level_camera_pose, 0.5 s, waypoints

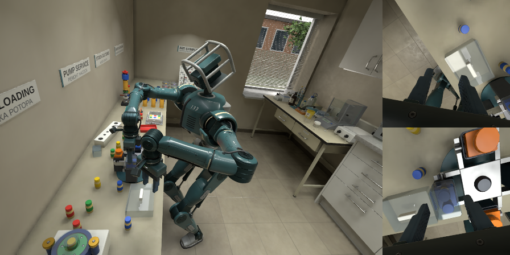R -213 592 721, 0 100 0, -10 0 99, 58. L -80 548 509, 1 100 1, -79 0 61, 44. Base. Camera 762, 7 48 88, 99 -14 0
R447648430500600500490500599058 L480637377501600501421500561044 B500500500

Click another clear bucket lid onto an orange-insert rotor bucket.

R428642444500600500524500597062
